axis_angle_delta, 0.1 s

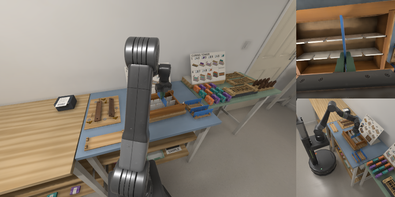R 522 -300 977, 0 0 -100, 6 -100 0, 3. Base. Camera -85 -24 1490, 76 -20 -62, -26 -97 0

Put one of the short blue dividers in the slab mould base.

position: 0.0 0.0 -0.6; gripper: 0.0
base: 0.0 0.0 0.0
